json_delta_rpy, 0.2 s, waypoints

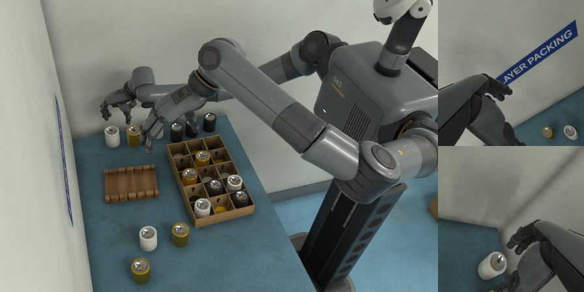R 649 -529 144, -1 0 -100, 77 -64 -1, 62, tips 16 7 124, 27 86 125, 6 86 125, -13 40 66. L 621 -19 534, 0 0 -100, -100 0 0, 96, tips 17 13 122, 29 -106 123, 6 -107 125, -18 -107 121. Base. Camera 841 611 1186, -34 -61 -71, -91 39 9

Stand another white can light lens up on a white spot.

{"right": {"position": {"x": 14.3, "y": -17.1, "z": -24.3}, "rotation": {"roll": -0.3, "pitch": -0.6, "yaw": -0.5}, "thumb": {"thumb_x": 0.0, "thumb_y": 0.1, "thumb_z": 0.0}, "index": {"index_x": 0.4, "index_y": 0.1, "index_z": 0.0}, "middle": {"middle_x": 0.0, "middle_y": 0.6, "middle_z": 0.0}, "ring": {"ring_x": -0.1, "ring_y": 0.3, "ring_z": -0.2}}, "left": {"position": {"x": -1.6, "y": -0.2, "z": 0.9}, "rotation": {"roll": 0.0, "pitch": -0.1, "yaw": 0.0}}, "base": {"forward": -0.3, "left": 0.0, "turn_left": 0.0}}
